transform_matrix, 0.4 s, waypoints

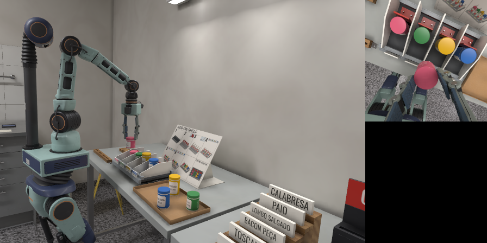R 348 -100 1088, 0 -1 -100, 45 -89 1, 51. Base. Camera -477 -1231 1382, 74 66 -14, 67 -74 5
matrix: 0.894 0.448 -0.002 0.348 0.448 -0.894 -0.011 -0.100 -0.007 0.009 -1.000 1.088; gripper: 0.051
base: 0.000 0.000 0.000

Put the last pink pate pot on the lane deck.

matrix: 0.938 0.347 -0.007 0.381 0.347 -0.938 -0.001 0.006 -0.007 -0.002 -1.000 1.037; gripper: 0.050
